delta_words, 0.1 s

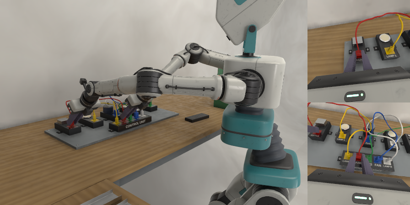R -131 402 1277, -53 71 47, 67 0 74, 21. L -363 406 1181, -53 70 47, 66 0 75, 21. Base. Camera 474, 1 25 97, 100 -3 0

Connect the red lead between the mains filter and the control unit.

R right 2 down 21 near 3 tipnear 2 tipright 2 close 21 L right 4 down 29 near 4 tipnear 2 tipright 3 close 21 B500500500
